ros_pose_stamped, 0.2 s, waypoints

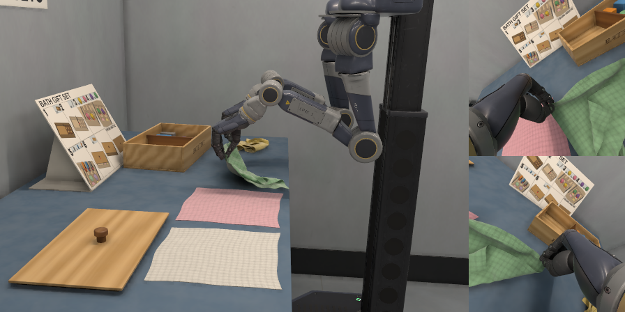R 427 -60 108, 11 9 -99, 99 1 11, 0, tips 13 43 122, 21 46 124, 2 47 125, -13 47 122, -28 49 109. L 426 154 107, 11 -9 -99, -99 -1 -11, 0, tips 17 -35 123, 21 -48 125, 6 -45 124, -13 -47 122, -27 -49 109. Base. Camera 262 1563 475, 9 -96 -26, -100 -10 2
right_pose: {position: {x: 0.4272, y: -0.0602, z: 0.1078}, orientation: {x: 0.698, y: 0.712, z: 0.071, w: 0.009}}
right_gripper: {position: 0.0000}
right_thumb: {thumb_x: 0.0128, thumb_y: 0.0432, thumb_z: 0.1216}
right_index: {index_x: 0.0213, index_y: 0.0460, index_z: 0.1242}
right_middle: {middle_x: 0.0022, middle_y: 0.0472, middle_z: 0.1254}
right_ring: {ring_x: -0.0126, ring_y: 0.0468, ring_z: 0.1219}
right_little: {little_x: -0.0279, little_y: 0.0485, little_z: 0.1093}
left_pose: {position: {x: 0.4259, y: 0.1536, z: 0.1075}, orientation: {x: -0.706, y: 0.705, z: -0.072, w: 0.010}}
left_gripper: {position: 0.0000}
left_thumb: {thumb_x: 0.0167, thumb_y: -0.0351, thumb_z: 0.1232}
left_index: {index_x: 0.0214, index_y: -0.0481, index_z: 0.1249}
left_middle: {middle_x: 0.0058, middle_y: -0.0447, middle_z: 0.1242}
left_ring: {ring_x: -0.0129, ring_y: -0.0469, ring_z: 0.1219}
left_little: {little_x: -0.0272, little_y: -0.0493, little_z: 0.1095}
base: {forward: 0.0000, left: 0.0000, turn_left: 0.000}

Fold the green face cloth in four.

right_pose: {position: {x: 0.4296, y: -0.0663, z: 0.1314}, orientation: {x: 0.695, y: 0.716, z: 0.062, w: 0.002}}
right_thumb: {thumb_x: 0.0196, thumb_y: 0.0696, thumb_z: 0.1075}
right_index: {index_x: 0.0182, index_y: 0.0281, index_z: 0.1149}
right_middle: {middle_x: 0.0053, middle_y: 0.0377, middle_z: 0.1199}
right_little: {little_x: -0.0278, little_y: 0.0485, little_z: 0.1094}
left_pose: {position: {x: 0.4278, y: 0.1487, z: 0.1311}, orientation: {x: -0.705, y: 0.705, z: -0.071, w: -0.010}}
left_gripper: {position: 0.0003}
left_thumb: {thumb_x: 0.0188, thumb_y: -0.0663, thumb_z: 0.1085}
left_index: {index_x: 0.0185, index_y: -0.0294, index_z: 0.1154}
left_middle: {middle_x: 0.0048, middle_y: -0.0368, middle_z: 0.1193}
left_ring: {ring_x: -0.0128, ring_y: -0.0475, ring_z: 0.1219}
left_little: {little_x: -0.0272, little_y: -0.0500, little_z: 0.1095}
base: {forward: 0.0000, left: -0.0002, turn_left: 0.000}
